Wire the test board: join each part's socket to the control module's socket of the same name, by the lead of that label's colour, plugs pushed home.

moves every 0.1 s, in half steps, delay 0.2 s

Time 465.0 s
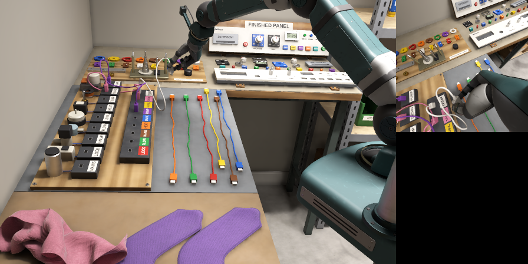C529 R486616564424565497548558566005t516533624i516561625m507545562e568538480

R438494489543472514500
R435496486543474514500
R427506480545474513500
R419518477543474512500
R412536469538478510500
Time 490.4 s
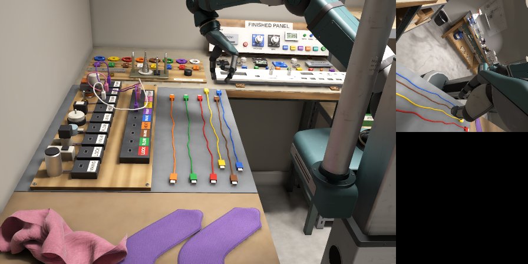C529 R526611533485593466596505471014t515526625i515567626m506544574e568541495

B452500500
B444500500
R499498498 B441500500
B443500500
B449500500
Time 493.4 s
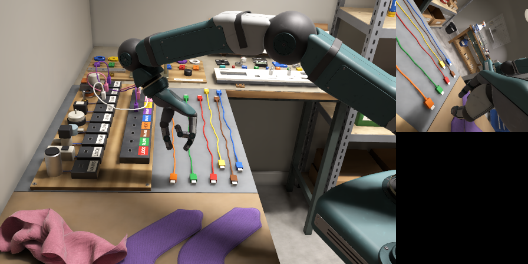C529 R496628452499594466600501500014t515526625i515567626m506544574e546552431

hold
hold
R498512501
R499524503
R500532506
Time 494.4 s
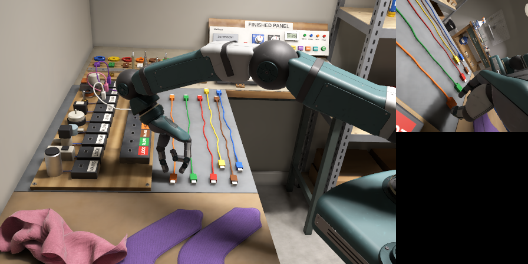C529 R494646455499595468600500497014t515526625i515567626m506544574e542566434

R500512500
R500510500
hold
hold
Rt500506500i500495500
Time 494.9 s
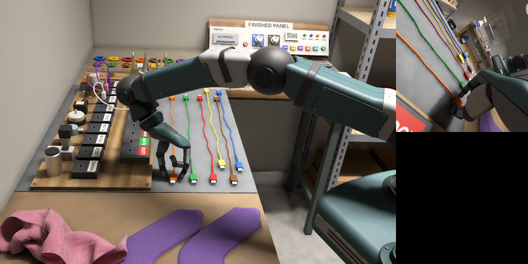C529 R494649455499595468600500497014t515527624i515567626m506544574e542568434

hold
Rt500506500i500494500
Rt500505500i500494500
Rt500501499i500498499
Rt501506498i501493498m500500499
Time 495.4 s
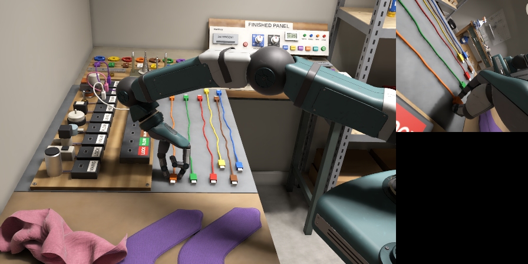C529 R494649455499595468600500497006t515532625i515562626m506544574e542568434

Rt501512496i502488496m500500497
Rt501511497i502490497
Rt501506498i501494498m500500497
Rm500500497
Rm500500497
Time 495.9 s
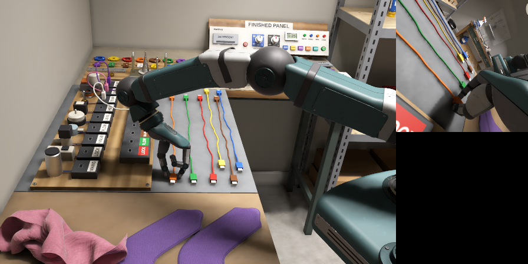C529 R494649455499595468600500497005t515533624i516561625m506544571e542568434

Rm500500497
hold
Rm500500497
R502494499
R502488499
R500476500
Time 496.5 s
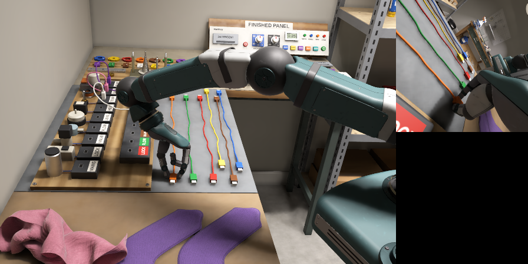C529 R494649455499595468600500497005t515532624i516561625m507544567e542568434

R501464502499498503500
R500448506500496511500
R502434512501494521500
R503430520503490531500
R505434526506486540500
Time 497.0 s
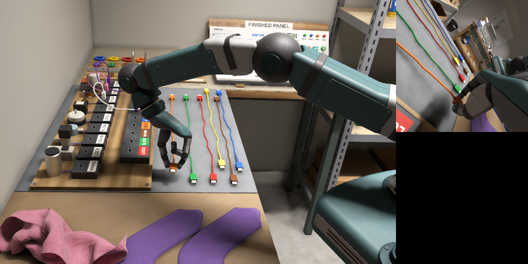C529 R494640456495594467600505499005t515532624i516561625m507544566e544561434

R507438530508484544500
R506440528511484541500t501507498m500501499
R502448523511486534500t501509498i501492498m500501498
R500462517510488526500t501507498i501493498
R499480509506492515500t500506499i501494498
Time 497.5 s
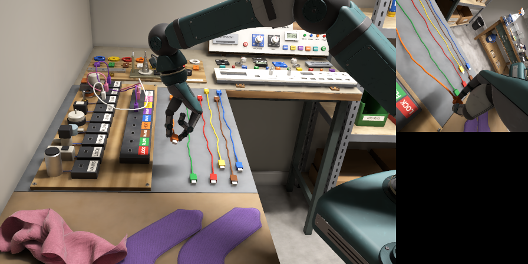C529 R494621464463588471589542515005t515533624i516561625m507545565e561531430

R501492502
hold
R500500500
B500500499
B500500491
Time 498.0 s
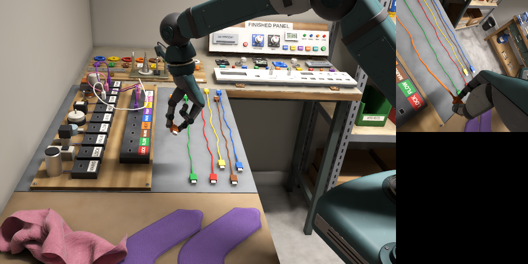C529 R494618465458587472586548520006t515532624i516561625m507545564e565528429

B500500476
R501500502 B500500458
B500500445
R503500503 B500500436
R503500503 B500500433
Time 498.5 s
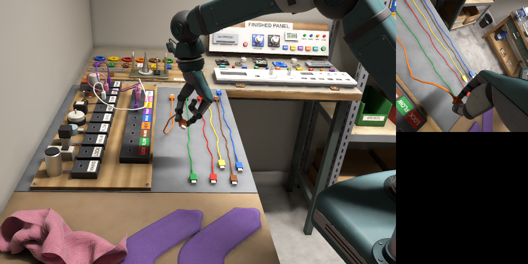C529 R501618476456587476587548512006t515532624i516561625m507545564e567528433

B500500435
B500500443
B500500455
B500500471
R497500497 B501500488
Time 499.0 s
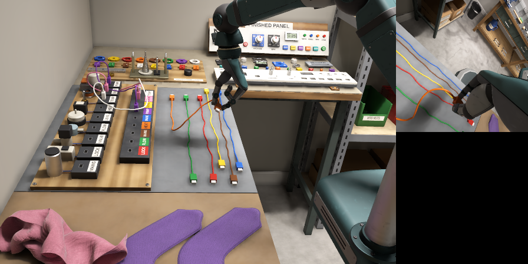C529 R526618502452587487588548491006t515532624i516561625m507545564e580528445

R496500495 B505500499
R497500497 B511500502
B512500501
hold
hold
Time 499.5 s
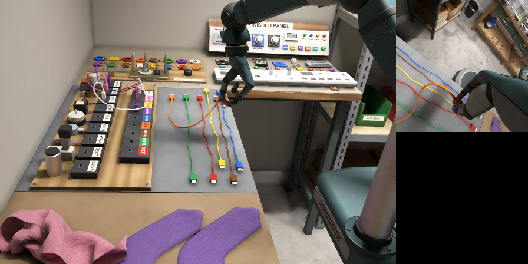C529 R529618508451587488587548489006t515532624i516561625m507545564e583528449

hold
hold
hold
hold
Rt502507498m500500501
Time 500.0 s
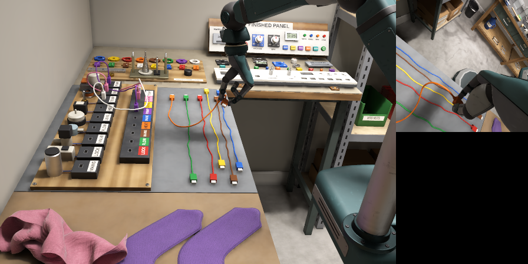C529 R529619509451587488587548488006t515532624i516561625m507545564e583528450

hold
hold
hold
hold
hold
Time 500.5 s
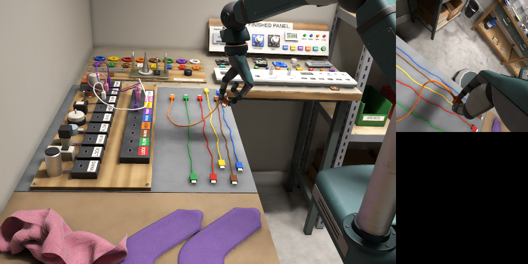C529 R529619509451587488587548489005t516533624i516561625m507545565e583528450

hold
hold
hold
hold
Rt500506499
